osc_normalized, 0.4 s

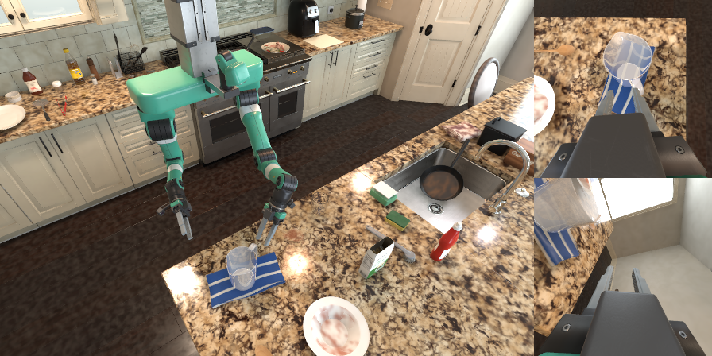R 318 -294 214, 96 -25 -10, 1 -36 93, 34. L 495 -68 192, 11 -53 -84, -99 -15 -4, 34. Base. Camera 1053 -466 1159, -58 44 -69, 59 80 0

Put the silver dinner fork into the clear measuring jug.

[0.000, 0.000, 0.000, 0.000, 0.000, 0.000, 0.14, 0.187, 0.642, 0.001, -0.037, 0.018, 0.336, 0.07, 0.000, 0.000, 0.000]
